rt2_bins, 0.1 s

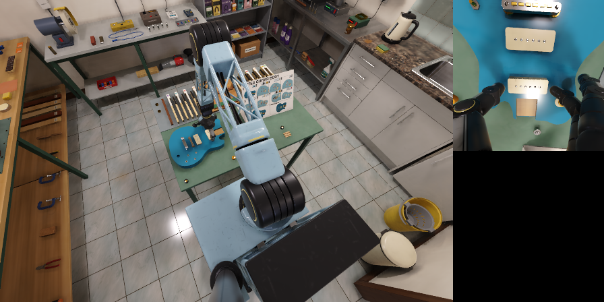R 704 -70 75, 1 0 -100, 100 -3 1, 91, tips 0 -60 176, 30 102 173, 0 54 178, -30 103 172. Camera -2 172 1111, 43 -23 -87, -48 -88 0

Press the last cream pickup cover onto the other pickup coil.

0 128 128 129 129 129 127 102 128 128 128 128 130 127 128 128 128 128 132 125
